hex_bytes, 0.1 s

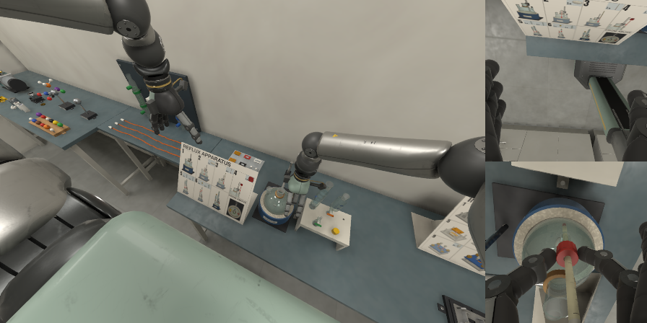R 215 641 330, -1 100 -5, -20 -5 -98, 20, tips 0 -19 144, 23 79 145, 0 19 147, -23 85 142. L -205 341 402, 0 100 0, 90 0 -43, 126, tips 0 76 145, 23 -74 147, 0 -74 147, -23 -74 147. Base. Camera 829, 0 77 64, 100 0 0

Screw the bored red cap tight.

800800800800800800C9F8007C780A80083A7DF8008398048008367E3800800800800800800000800800800800800800800800800800800800800800800
